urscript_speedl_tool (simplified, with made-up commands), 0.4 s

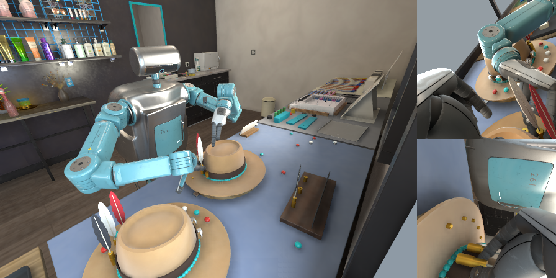R -54 436 646, 59 65 47, -58 -6 81, 1, tips 15 36 124, 16 59 125, 6 45 63. L 1 335 665, -22 96 -16, 6 18 98, 18, tips 15 -23 124, 15 -70 125, 6 -43 74. Base. Camera 1320, -3 44 90, 100 6 0

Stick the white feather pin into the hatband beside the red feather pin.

right: speedl(in_tool([0.000, 0.000, 0.001, 0.00, 0.00, 0.00]), a=5)
right: rq_move(234)
right: set_thumb([-0.001, -0.012, 0.000])
right: set_index([-0.002, 0.009, -0.002])
right: set_middle([0.000, 0.000, 0.000])
left: speedl(in_tool([0.000, 0.000, 0.000, 0.00, 0.00, 0.00]), a=5)
left: rq_move(206)
left: set_thumb([0.000, 0.000, 0.000])
left: set_index([0.000, 0.000, 0.000])
left: set_middle([0.000, 0.000, 0.000])
set_base([0.000, 0.000, 0.000])
